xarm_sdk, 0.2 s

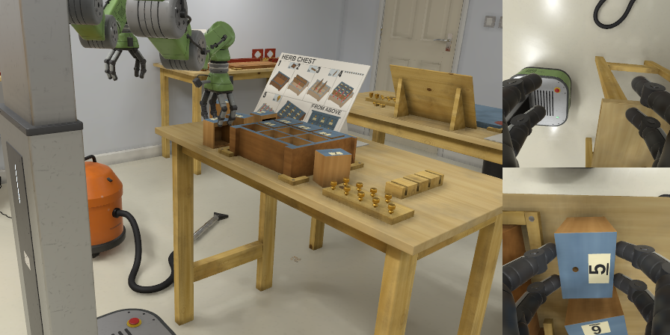R 445 100 85, 0 0 -100, -5 100 0, 53, tips 19 -34 147, 18 35 147, -18 35 147, -18 -34 147. L 325 511 176, 0 0 -100, 100 6 0, 87, tips 18 51 146, 18 -51 147, -18 -51 147, -18 51 146. Base. Camera -399 -1126 435, 59 74 -32, 79 -62 4
right.set_servo_cartesian([444.6, 99.7, 84.6, -180.0, 0.0, -177.3])
right.set_gripper_position(358)
right.move_thumb(18.6, -34.2, 146.7)
right.move_index(18.4, 34.9, 146.9)
right.move_middle(-18.4, 34.9, 146.8)
right.move_ring(-18.4, -34.5, 146.7)
left.set_servo_cartesian([325.2, 510.9, 176.1, 180.0, 0.2, 93.6])
left.set_gripper_position(586)
left.move_thumb(18.5, 51.5, 146.2)
left.move_index(18.4, -51.4, 146.5)
left.move_middle(-18.4, -51.3, 146.5)
left.move_ring(-18.4, 51.3, 146.4)
base.move(0.0, 0.0, 0.0)

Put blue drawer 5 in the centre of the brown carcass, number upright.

right.set_servo_cartesian([444.7, 99.7, 84.7, -180.0, 0.0, -177.3])
right.set_gripper_position(238)
right.move_thumb(18.3, -12.9, 140.2)
right.move_index(18.4, 3.9, 136.9)
right.move_middle(-18.4, 4.0, 136.8)
right.move_ring(-18.4, -4.5, 136.8)
left.set_servo_cartesian([325.2, 511.0, 176.1, 180.0, 0.1, 93.6])
left.set_gripper_position(588)
left.move_thumb(18.5, 51.7, 146.2)
left.move_index(18.4, -51.8, 146.5)
left.move_middle(-18.4, -51.6, 146.5)
left.move_ring(-18.4, 51.6, 146.2)
